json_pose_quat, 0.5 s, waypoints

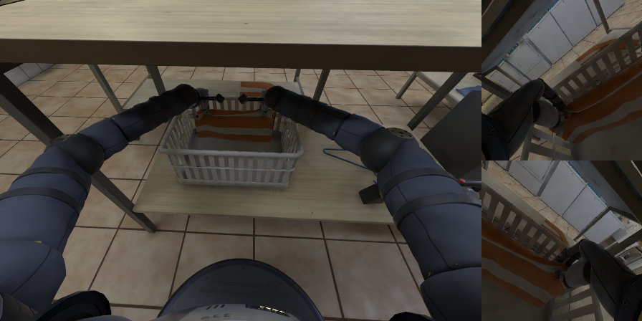R 782 -61 487, 30 0 -95, 95 1 30, 2, tips 16 38 124, 26 55 125, 3 55 125, -10 43 56, -22 42 51. L 780 187 487, 31 1 -95, -95 0 -31, 3, tips 16 -35 125, 17 -53 125, 5 -52 125, -10 -43 56, -22 -41 51. Base. Head 3 50. Camera 127 4 937, 64 3 -77, 5 -100 0
{"right": {"position": [0.782, -0.061, 0.487], "rotation": [0.109, 0.696, 0.701, 0.107], "gripper": 0.002, "thumb": [0.016, 0.038, 0.124], "index": [0.026, 0.055, 0.125], "middle": [0.003, 0.055, 0.125], "ring": [-0.010, 0.043, 0.056], "little": [-0.022, 0.042, 0.051]}, "left": {"position": [0.780, 0.187, 0.487], "rotation": [0.111, -0.700, 0.698, -0.108], "gripper": 0.003, "thumb": [0.016, -0.035, 0.125], "index": [0.017, -0.053, 0.125], "middle": [0.005, -0.052, 0.125], "ring": [-0.010, -0.043, 0.056], "little": [-0.022, -0.041, 0.051]}, "base": [0.000, 0.000, 0.000], "head": [0.054, 0.874]}

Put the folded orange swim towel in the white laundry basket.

{"right": {"position": [0.795, -0.063, 0.415], "rotation": [0.115, 0.696, 0.700, 0.109], "gripper": 0.000, "thumb": [0.019, 0.071, 0.107], "index": [0.020, 0.039, 0.117], "middle": [0.005, 0.040, 0.116], "little": [-0.021, 0.041, 0.051]}, "left": {"position": [0.793, 0.186, 0.415], "rotation": [0.115, -0.701, 0.695, -0.110], "gripper": 0.000, "thumb": [0.020, -0.071, 0.107], "index": [0.020, -0.036, 0.117], "middle": [0.005, -0.037, 0.115], "ring": [-0.010, -0.043, 0.055], "little": [-0.021, -0.041, 0.051]}}
